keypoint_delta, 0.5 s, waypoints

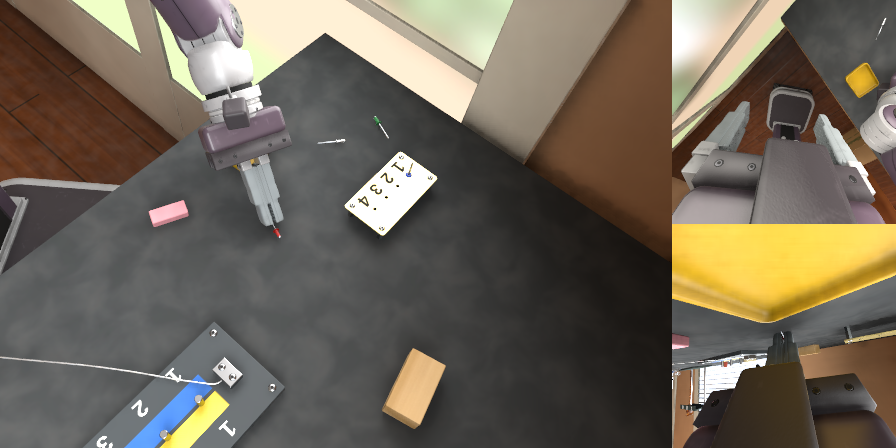R -37 587 344, 33 68 -66, 90 0 44, 3. L -104 414 664, 0 100 0, -4 0 -100, 94. Camera 1405, 7 87 49, 100 -8 0

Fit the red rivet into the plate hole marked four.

R500501500504500502496500498 L500500500500500499500500499
